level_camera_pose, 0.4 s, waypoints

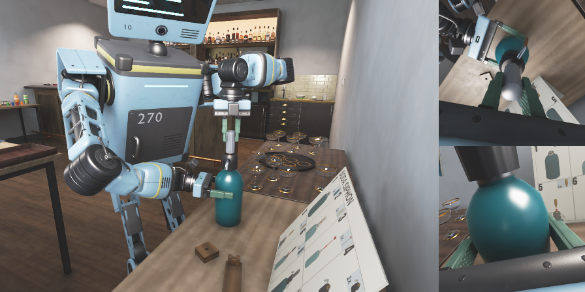R 48 355 756, 99 7 -13, -13 1 -99, 93. L 41 175 755, 0 100 0, 100 0 9, 27. Base. Camera 480, 1 26 97, 100 -2 0
R512589439599507487487501401093 L510544439500600500600500509027 B500500500

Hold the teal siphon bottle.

R512589439599507487487500401084 L510544439500600501595500470001
